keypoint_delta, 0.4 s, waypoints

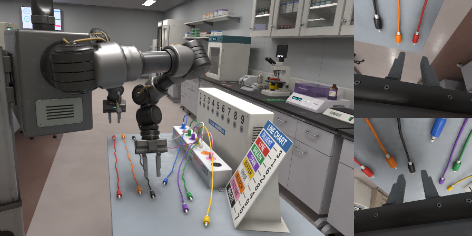R -66 450 917, 12 90 -42, 97 -1 26, 32. L -309 406 1431, -9 90 42, -97 1 -23, 32. Base. Camera 519, 1 25 97, 100 -5 0

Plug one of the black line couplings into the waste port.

R503553476499498495499499495 L497502498499498502499499501 B500500500
